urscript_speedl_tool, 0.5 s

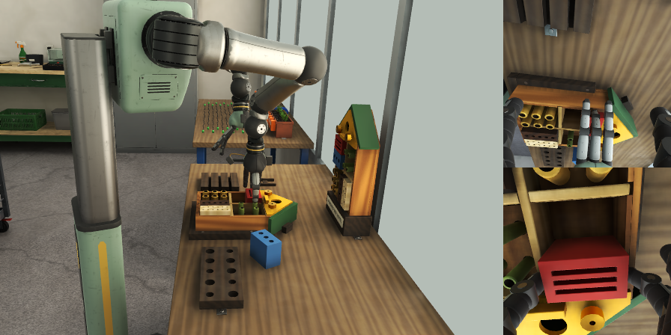R 29 572 1362, 1 100 1, -9 -1 100, 77, tips 0 -50 145, 23 79 144, 0 45 147, -23 81 144. L -19 477 1533, 5 95 -30, 99 0 15, 126, tips 0 76 145, 23 -102 130, 0 -74 147, -23 -102 129. Base. Camera 659, 1 33 94, 100 -4 0

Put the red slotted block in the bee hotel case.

speedl(in_tool([0.000, 0.000, 0.001, 0.00, 0.00, 0.00]), a=5) # right
rq_move(95) # right
set_thumb([0.000, -0.058, 0.008]) # right
set_index([0.000, 0.000, 0.000]) # right
set_middle([0.000, 0.080, 0.018]) # right
set_ring([0.000, 0.000, 0.000]) # right
speedl(in_tool([0.000, 0.000, 0.000, 0.00, 0.00, 0.00]), a=5) # left
rq_move(0) # left
set_thumb([0.000, 0.000, 0.000]) # left
set_index([0.000, 0.000, 0.000]) # left
set_middle([0.000, 0.000, 0.000]) # left
set_ring([0.000, 0.000, 0.000]) # left
set_base([0.000, 0.000, 0.000])
